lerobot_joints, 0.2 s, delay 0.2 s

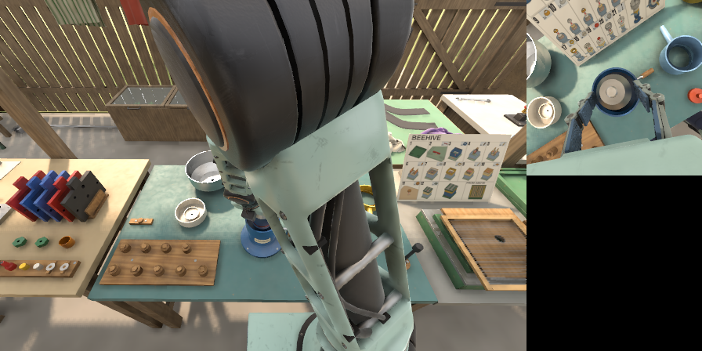R joints -63 21 -31 138 -43 12 95, 400 140 172, 38 -14 -91, -33 -94 0, 82. Torso joints 422. Base. Camera 0 135 766, 69 0 -73, 0 -100 0
{"j1.pos": -63.0, "j2.pos": 21.1, "j3.pos": -31.4, "j4.pos": 138.1, "j5.pos": -43.0, "j6.pos": 12.5, "j7.pos": 95.0, "grip.pos": 60, "t1.pos": 421.6, "forward.pos": 0.0, "left.pos": 0.0, "turn_left.pos": 0.0}

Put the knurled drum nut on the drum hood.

{"j1.pos": -58.4, "j2.pos": 11.5, "j3.pos": -26.8, "j4.pos": 137.2, "j5.pos": -38.0, "j6.pos": 22.1, "j7.pos": 86.1, "grip.pos": 60, "t1.pos": 421.6, "forward.pos": 0.0, "left.pos": 0.1, "turn_left.pos": 0.0}
